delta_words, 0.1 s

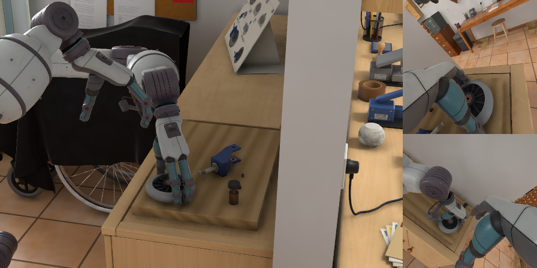R -198 656 1410, 0 100 0, 100 0 -10, 119, tips 21 -14 152, 30 130 154, 6 130 155. L -74 864 1448, -1 100 0, -41 0 91, 119, tips 21 15 151, 30 -125 154, 6 -124 154. Camera 916, 0 45 90, 100 0 0

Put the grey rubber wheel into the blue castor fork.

R right 0 L up 9 ccw 1 close 16t500481504i500512503m500507500
